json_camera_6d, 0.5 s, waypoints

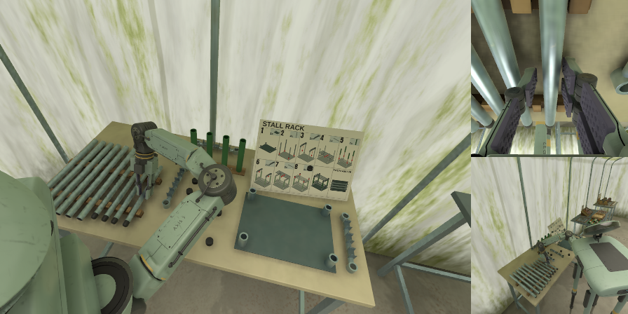R -358 135 896, -16 91 37, 98 20 -9, 29. Base. Camera 781, 9 -71 -70
{"arm": {"position": [-0.358, 0.135, 0.896], "rotation": [0.154, -0.352, 0.923, 0.976, 0.203, -0.085], "gripper": 0.029}, "base": [0.000, 0.000, 0.000]}

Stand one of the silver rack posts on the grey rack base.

{"arm": {"position": [-0.358, 0.137, 0.897], "rotation": [0.154, -0.353, 0.923, 0.975, 0.204, -0.085], "gripper": 0.000}, "base": [0.000, 0.000, 0.000]}
